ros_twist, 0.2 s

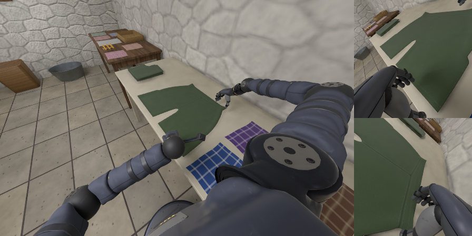R 451 -660 862, 0 0 -100, 100 -9 0, 70, tips 15 5 125, 21 90 125, 4 89 125, -12 90 122, -28 91 108. L 354 -215 873, -4 -12 -99, -94 34 0, 70, tips 15 -4 125, 21 -89 126, 4 -89 125, -12 -90 121, -28 -91 108. Base. Head -35 48. Camera 115 -45 1404, 55 -38 -74, -57 -82 0

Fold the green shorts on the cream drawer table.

right_twist: {linear: {x: 0.000, y: 0.000, z: 0.000}, angular: {x: 0.00, y: 0.00, z: 0.00}}
right_gripper: {position: 0.070}
right_thumb: {thumb_x: 0.000, thumb_y: 0.000, thumb_z: 0.000}
right_index: {index_x: 0.000, index_y: 0.000, index_z: 0.000}
right_middle: {middle_x: 0.000, middle_y: 0.000, middle_z: 0.000}
right_ring: {ring_x: 0.000, ring_y: 0.000, ring_z: 0.000}
right_little: {little_x: 0.000, little_y: 0.000, little_z: 0.000}
left_twist: {linear: {x: -0.063, y: -0.147, z: -0.068}, angular: {x: -0.01, y: 0.02, z: -0.03}}
left_gripper: {position: 0.070}
left_thumb: {thumb_x: 0.000, thumb_y: 0.000, thumb_z: 0.000}
left_index: {index_x: 0.000, index_y: 0.000, index_z: 0.000}
left_middle: {middle_x: 0.000, middle_y: 0.000, middle_z: 0.000}
left_ring: {ring_x: 0.000, ring_y: 0.000, ring_z: 0.000}
left_little: {little_x: 0.000, little_y: 0.000, little_z: 0.000}
cmd_vel: {linear: {x: 0.000, y: 0.000}, angular: {z: 0.00}}
head: {pan: 0.00, tilt: 0.00}
